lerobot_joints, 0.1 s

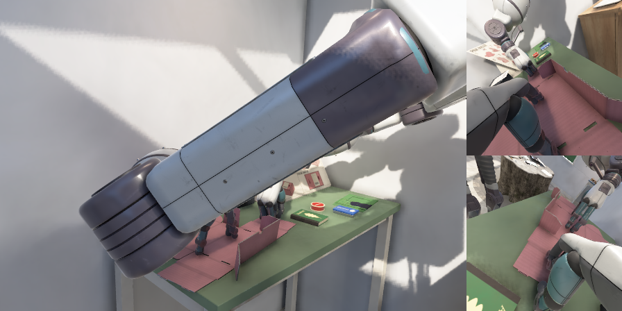R joints 70 44 -89 76 102 -59 -76, 650 -243 793, 3 -19 -98, -16 97 -19, 5, tips 25 26 133, 30 52 79, 8 50 80. L joints 53 33 -65 86 80 -56 -47, 633 27 821, 2 -2 -100, -10 99 -2, 117, tips 22 8 153, 30 -129 154, 6 -130 154. Torso joints 565. Base. Camera -67 669 1267, 69 -69 -21, -70 -71 3
{"right_j1.pos": 70.1, "right_j2.pos": 43.8, "right_j3.pos": -88.9, "right_j4.pos": 76.2, "right_j5.pos": 101.7, "right_j6.pos": -59.4, "right_j7.pos": -76.4, "right_grip.pos": 4, "right_thumb_x.pos": 24.7, "right_thumb_y.pos": 25.5, "right_thumb_z.pos": 133.3, "right_index_x.pos": 29.9, "right_index_y.pos": 52.1, "right_index_z.pos": 79.3, "right_middle_x.pos": 7.6, "right_middle_y.pos": 50.1, "right_middle_z.pos": 80.1, "left_j1.pos": 53.3, "left_j2.pos": 32.9, "left_j3.pos": -64.8, "left_j4.pos": 86.2, "left_j5.pos": 80.4, "left_j6.pos": -56.3, "left_j7.pos": -47.1, "left_grip.pos": 99, "left_thumb_x.pos": 22.1, "left_thumb_y.pos": 8.2, "left_thumb_z.pos": 152.8, "left_index_x.pos": 30.4, "left_index_y.pos": -129.0, "left_index_z.pos": 153.8, "left_middle_x.pos": 5.7, "left_middle_y.pos": -130.0, "left_middle_z.pos": 154.5, "t1.pos": 564.9, "forward.pos": 0.0, "left.pos": 0.0, "turn_left.pos": 0.0}

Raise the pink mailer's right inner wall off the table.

{"right_j1.pos": 70.1, "right_j2.pos": 43.2, "right_j3.pos": -88.9, "right_j4.pos": 76.3, "right_j5.pos": 101.6, "right_j6.pos": -59.0, "right_j7.pos": -75.9, "right_grip.pos": 3, "right_thumb_x.pos": 24.2, "right_thumb_y.pos": 27.0, "right_thumb_z.pos": 133.5, "right_index_x.pos": 29.8, "right_index_y.pos": 52.0, "right_index_z.pos": 79.5, "right_middle_x.pos": 7.5, "right_middle_y.pos": 50.2, "right_middle_z.pos": 80.1, "left_j1.pos": 54.3, "left_j2.pos": 32.0, "left_j3.pos": -66.2, "left_j4.pos": 84.8, "left_j5.pos": 78.5, "left_j6.pos": -57.7, "left_j7.pos": -45.5, "left_grip.pos": 98, "left_thumb_x.pos": 22.1, "left_thumb_y.pos": 8.1, "left_thumb_z.pos": 151.9, "left_index_x.pos": 30.4, "left_index_y.pos": -129.2, "left_index_z.pos": 153.8, "left_middle_x.pos": 3.7, "left_middle_y.pos": -129.0, "left_middle_z.pos": 156.2, "t1.pos": 563.5, "forward.pos": 0.0, "left.pos": 0.1, "turn_left.pos": 0.0}
